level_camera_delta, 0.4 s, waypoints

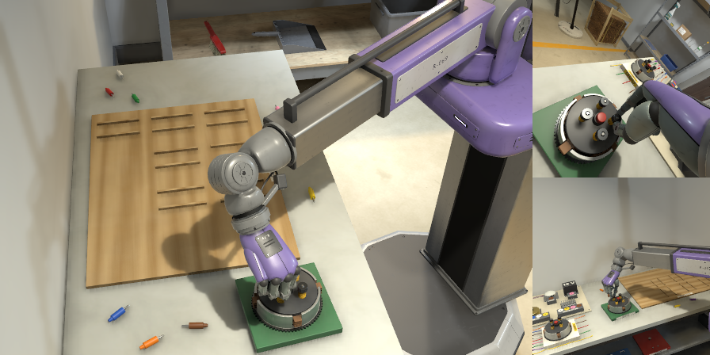R 26 898 708, 1 100 1, 59 1 -81, 0, tips 12 35 121, 16 61 122, 7 33 78, -8 29 71, -16 31 61. Base. Camera 1847, 0 67 74, 100 0 0

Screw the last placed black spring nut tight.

R501500500500604501500t507518493i502486496m500499495r500499495l500500496 B500500500
